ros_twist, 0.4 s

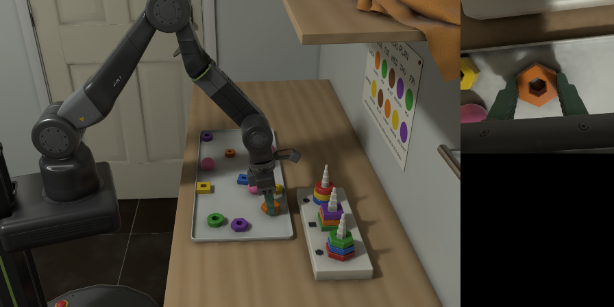R 568 -207 820, 16 -5 -99, -31 -95 0, 44. Base. Camera 154 -1232 1619, 25 83 -50, 95 -30 -3

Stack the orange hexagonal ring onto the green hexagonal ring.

twist: {linear: {x: 0.007, y: -0.023, z: 0.085}, angular: {x: 0.00, y: -0.01, z: -0.03}}
gripper: {position: 0.031}
cmd_vel: {linear: {x: 0.000, y: 0.000}, angular: {z: 0.000}}
